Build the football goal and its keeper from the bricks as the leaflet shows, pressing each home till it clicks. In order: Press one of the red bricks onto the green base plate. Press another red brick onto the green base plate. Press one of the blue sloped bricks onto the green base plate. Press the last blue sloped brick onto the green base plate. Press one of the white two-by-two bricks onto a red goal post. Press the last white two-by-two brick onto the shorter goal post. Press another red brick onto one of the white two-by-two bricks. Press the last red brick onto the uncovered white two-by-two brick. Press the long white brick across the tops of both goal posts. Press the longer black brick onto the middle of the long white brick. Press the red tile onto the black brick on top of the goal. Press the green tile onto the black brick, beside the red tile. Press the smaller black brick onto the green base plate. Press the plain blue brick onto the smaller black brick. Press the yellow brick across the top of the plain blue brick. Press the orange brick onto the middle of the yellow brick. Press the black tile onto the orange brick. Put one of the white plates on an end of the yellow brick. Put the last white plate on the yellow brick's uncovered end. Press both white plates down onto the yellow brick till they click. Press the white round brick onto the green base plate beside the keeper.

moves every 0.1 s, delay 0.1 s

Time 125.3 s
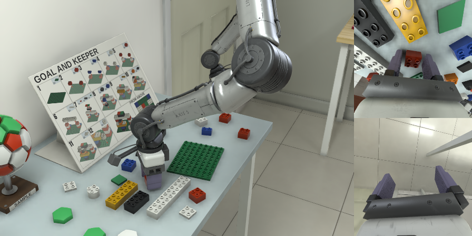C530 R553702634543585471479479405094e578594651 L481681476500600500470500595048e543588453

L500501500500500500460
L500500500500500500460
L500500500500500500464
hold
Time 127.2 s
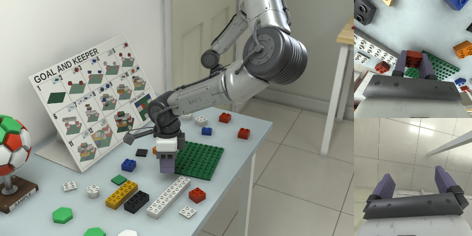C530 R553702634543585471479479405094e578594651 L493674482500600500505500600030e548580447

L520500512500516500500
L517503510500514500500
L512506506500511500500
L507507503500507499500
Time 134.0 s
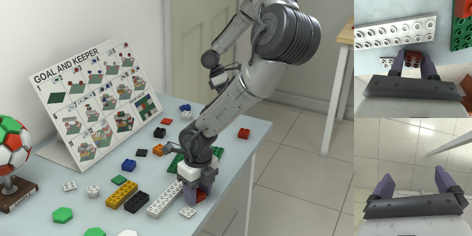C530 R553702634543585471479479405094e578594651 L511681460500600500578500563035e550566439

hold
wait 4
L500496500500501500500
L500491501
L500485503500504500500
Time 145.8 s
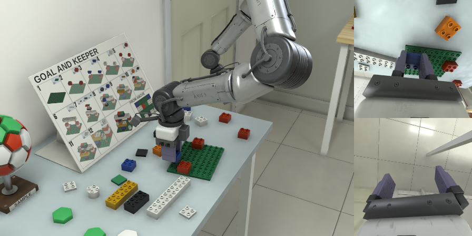C530 R553702634543585471479479405094e578594651 L494673492500600500537500593030e553586453

L499509499500498500500
L500505500
hold
hold
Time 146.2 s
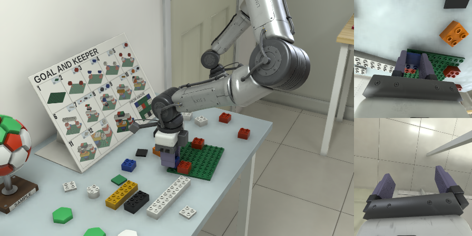C530 R553702634543585471479479405094e578594651 L494677491500600500534500594030e553588454

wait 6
L501502500
L502503500
L502504500
L501503499
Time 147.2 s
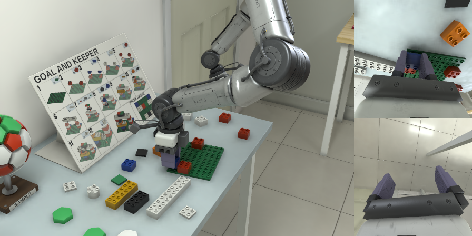C530 R553702634543585471479479405094e578594651 L494677491500600500534500594030e553588454

L501503499
L500504500
L500506500
L500507500
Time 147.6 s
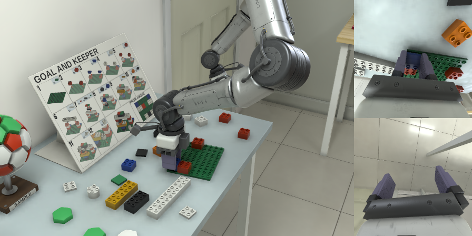C530 R553702634543585471479479405094e578594651 L495679491500600500534500594030e553589455

L500509500
L500510500
L500510500
hold
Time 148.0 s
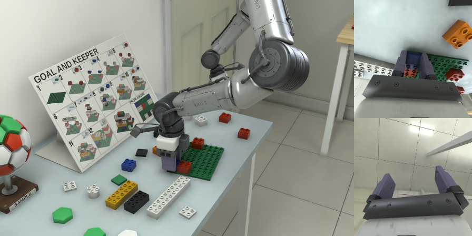C530 R554702634543585471479479405094e578594651 L494680491500600500534500594030e553589456

hold
hold
L500505500
L500501500500500501511
L500500500
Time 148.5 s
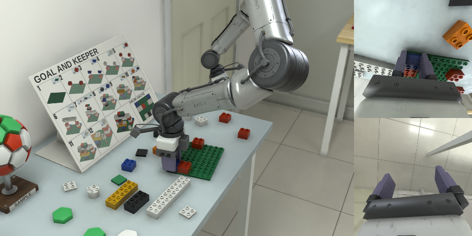C530 R553702634543585471479479405094e578595651 L494680491501600500534500594030e553589456

Le498498498
hold
hold
hold
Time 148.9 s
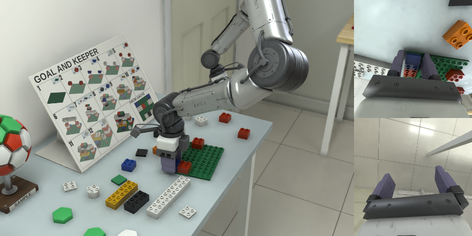C530 R553702634543585471479479405094e578594651 L494680491500600500534500594041e552589455

L500499500
L500495500500501500500
L500490500500501500506
L500483502500502500500
L501478505500504500500
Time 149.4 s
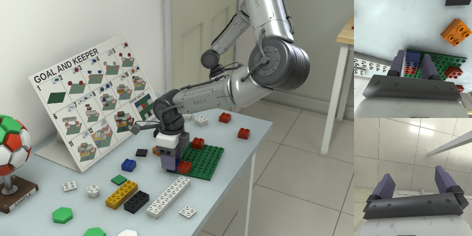C530 R553702634543585471479479405094e578594651 L494677491500600500535500594041e553588454

L502478515500507500500
L503482524500509499500
L503490537500511500500
L504497546500512500500
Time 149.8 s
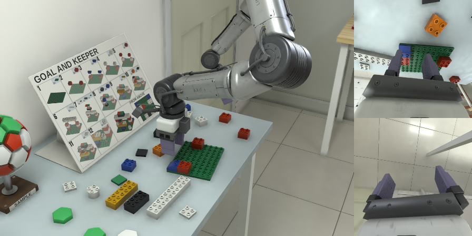C530 R553702634543585471479479405094e578594651 L495668499500600500545500589047e552585452

L505502550500512500500
L505503551500512500500
L505502551500512500500
L505502551500512500500
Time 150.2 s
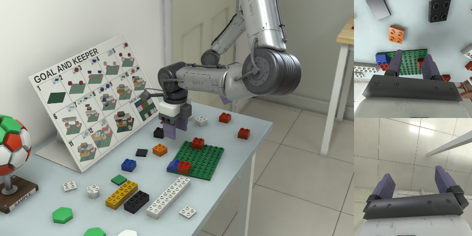C530 R553702634543585471479479405094e578594651 L498669520500600500561500580047e551595461

L505503551500512500500
L505503551500511500500
L505502551500511500500
L505502551500512500500
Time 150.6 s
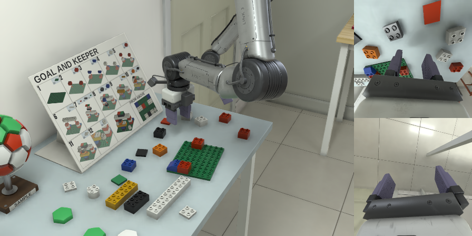C530 R553702634543585471479479405094e578594651 L500670542500600500573500568047e547606475

L506502551500512500500
L506503551500512500500
L506503550501512500500
L505503548501511500500
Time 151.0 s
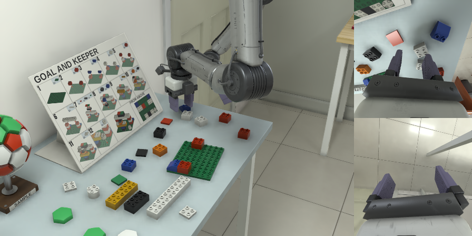C530 R553702634543585471479479405094e578594651 L503671563500600499584501554047e543614491

L504505541500510500500
L503506532500508500500
L502506519500505499500
L501505509500503500500
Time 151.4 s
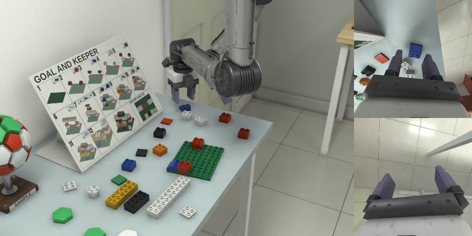C530 R553702634543585471479479405094e578594651 L504673580500600500591500542047e539618505

L500503503500502500500
hold
L500500500
hold
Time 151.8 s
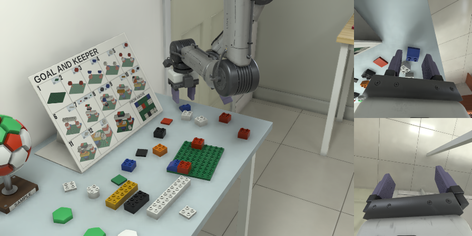C530 R553702634543585471479479405094e578594651 L504674581500600500592500540047e538618507

hold
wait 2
L502509499e498499498
L503517497500499500500
L502518497
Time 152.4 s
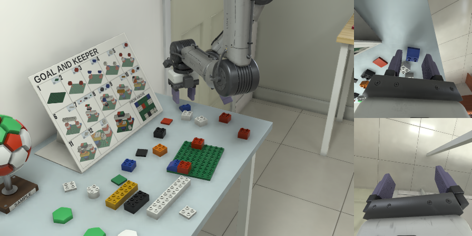C530 R553702634543585471479479405094e578594651 L505676581500600500592500540047e538618507

L501513499
L500507501
hold
hold
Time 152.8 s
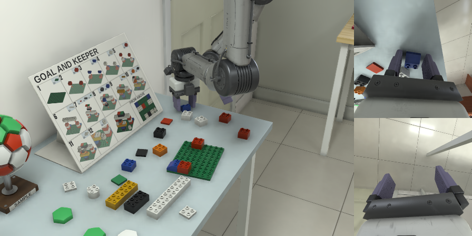C530 R553702634543585471479479405094e578594651 L505681580500600500591500541047e538618507

L500499500500500500460
L500500500500500500460
L500500500500500500460
hold
L500500500500500500462
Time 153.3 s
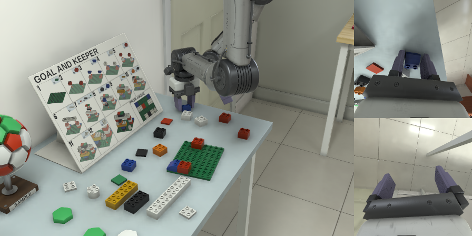C530 R553702634543585471479479405094e578594651 L505681580500600500591500541033e538618507

hold
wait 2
L500496500
L500490499500499500500
L500483497500497500500
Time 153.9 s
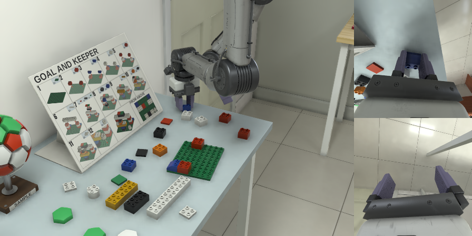C530 R553702634543585471479479405094e578594651 L505681580500600500591500541030e538618507

L500479494500494500500
L500479484500489500500
L500483473500486500500
L500491460500484500500
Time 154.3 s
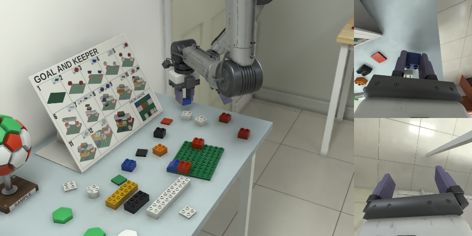C530 R553702634543585471479479405094e578594651 L505673577500600500587500549030e541617504

L500498452500482500500
L500502447500482500500
L500503446500482500500
L500503446499482500500
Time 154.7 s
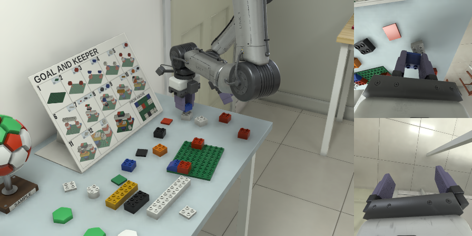C530 R553702634543585471479479405094e578594651 L505670558500600501572500569030e549612490

L500503447499482500500e514480464
L500504449500483500500
L500506451500483500500
L500508460500486500500
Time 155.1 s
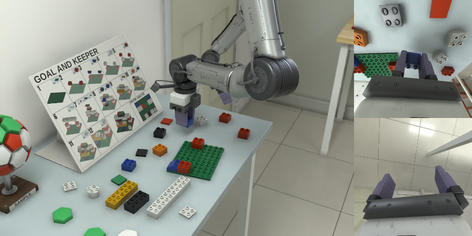C530 R553702634543585471479479405094e578594651 L505672535500600500551500586030e555604474

L500509471500489500500
L500509484500492500500
L500508492
L500505498500498500500
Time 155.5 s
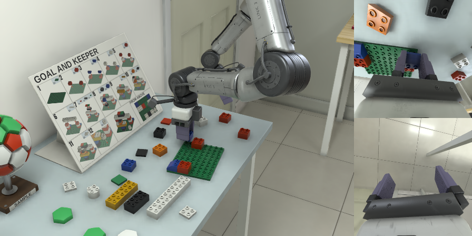C530 R553702634543585471479479405094e578594651 L505675522500600500536500593030e558599468

L500501500
hold
hold
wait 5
L501502500
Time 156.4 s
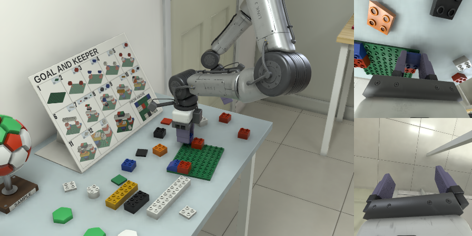C530 R553702634543585471479479405094e578594651 L505677521500600500534500594030e559599468

L502503499
L502503499
L501503499
L501504500
